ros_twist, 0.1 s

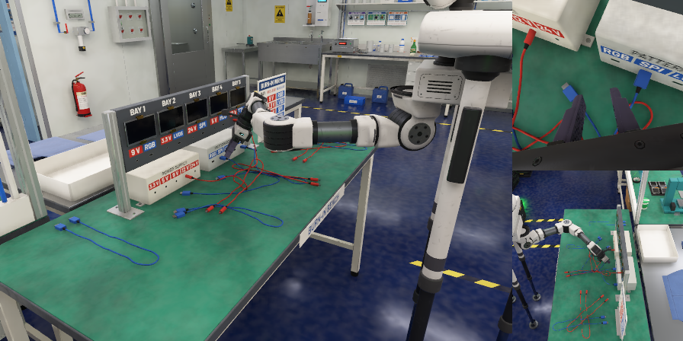R 881 -68 87, 44 24 -86, 51 -86 2, 34. Base. Camera 165 1074 587, 42 -82 -39, -89 -46 -1

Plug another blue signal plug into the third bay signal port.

twist: {linear: {x: -0.034, y: 0.077, z: -0.021}, angular: {x: -0.01, y: 0.00, z: 0.70}}
gripper: {position: 0.034}
cmd_vel: {linear: {x: 0.000, y: 0.000}, angular: {z: 0.00}}
